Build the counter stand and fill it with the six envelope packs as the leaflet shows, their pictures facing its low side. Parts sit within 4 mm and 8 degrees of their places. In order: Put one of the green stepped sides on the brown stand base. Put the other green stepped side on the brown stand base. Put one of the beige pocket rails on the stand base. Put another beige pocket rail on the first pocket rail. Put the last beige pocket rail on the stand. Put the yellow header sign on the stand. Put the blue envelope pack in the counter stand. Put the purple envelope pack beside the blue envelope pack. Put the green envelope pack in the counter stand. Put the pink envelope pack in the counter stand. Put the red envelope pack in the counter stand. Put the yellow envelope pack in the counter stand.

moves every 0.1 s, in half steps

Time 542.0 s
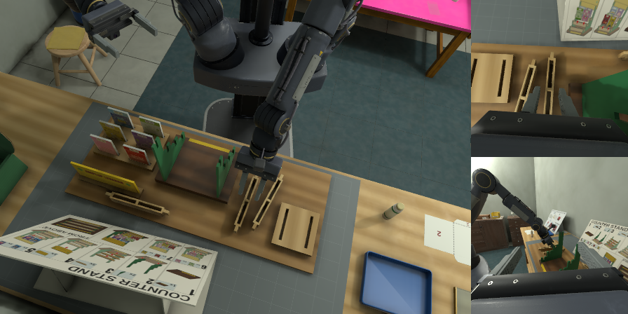C561 R449638406575507435435490424110e435606511 L519702332481586452407500536035e561597409

L493536479500502500500
L493538479
L495532485
L496522489500500500464
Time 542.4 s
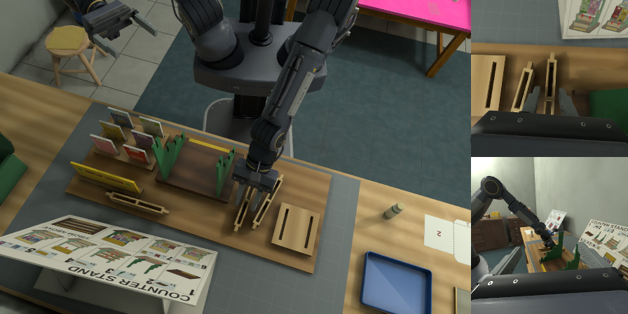C561 R448638406575507435435490424110e435606511 L517710327481586452407500537035e558604403

L499510494
hold
hold
hold
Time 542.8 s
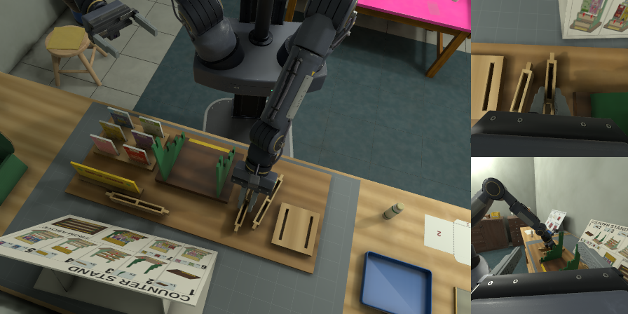C561 R449638406575507435435490424110e435606511 L517711327481586452407500537018e557605402

hold
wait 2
L502480502498504500500
L503458505498512500500
L510434518500522500500
